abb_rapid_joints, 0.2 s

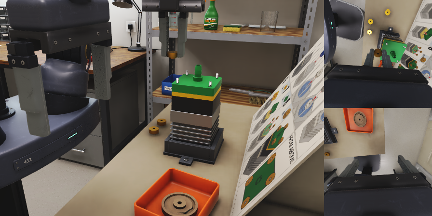R joints -16 18 -4 91 -19 76 13, 450 -190 176, 0 0 -100, 9 -100 0, 110. L joints -62 35 -55 84 8 79 111, 453 84 199, 0 0 -100, 98 20 0, 21. Torso joints 453. Camera 691 -430 301, -42 83 -37, 89 46 0
T_ROB_R: MoveAbsJ [-16.2,18.2,-3.6,91.1,-18.9,76.2,12.9], vmax, fine, tool0;
T_ROB_R: g_MoveTo 109.7;
T_ROB_L: MoveAbsJ [-62.4,34.7,-55.1,84.1,8.4,78.8,111.2], vmax, fine, tool0;
T_ROB_L: g_MoveTo 21.3;
Set_torso [452.9];

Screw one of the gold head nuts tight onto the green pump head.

T_ROB_L: MoveAbsJ [-60.6,38.8,-60.1,82.1,13.3,78.8,128.8], vmax, fine, tool0;
T_ROB_L: g_MoveTo 0.4;
